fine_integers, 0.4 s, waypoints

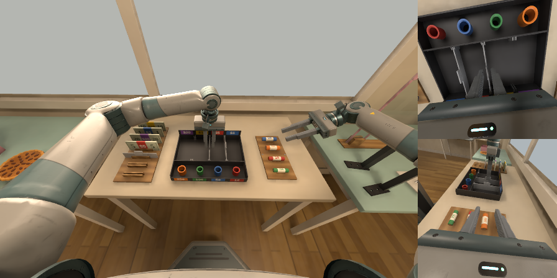R 600 -366 121, 1 87 -50, 100 -1 0, 44. L 592 -4 56, 0 0 -100, 2 100 0, 22. Base. Head 0 47. Camera 136 -2 585, 68 0 -73, 0 -100 0
60026,-36550,12066,-15911,-15736,-9237,4407,59239,-397,5605,277,31404,20,2224,0,0,0,16,8136

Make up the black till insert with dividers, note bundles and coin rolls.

60019,-36557,12073,-15937,-15780,-9210,4407,58770,3045,10788,3390,31229,35,2224,22,43,12,22,8136
